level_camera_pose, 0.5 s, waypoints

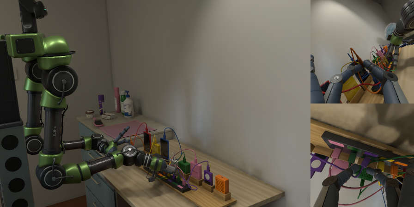R 47 680 1454, 64 64 42, -72 30 63, 58, tips 0 -16 145, 12 102 130, -12 16 146. L -166 595 1654, 89 -30 -34, -9 61 -78, 48, tips 0 10 146, 12 -103 128, -12 -6 144. Base. Camera 748, -1 23 97, 100 5 0
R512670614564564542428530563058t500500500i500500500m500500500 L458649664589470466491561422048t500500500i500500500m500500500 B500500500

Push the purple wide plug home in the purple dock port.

R511670616564564542428530563058i500501498 L458649664589470466491561422032t500490497m500519489
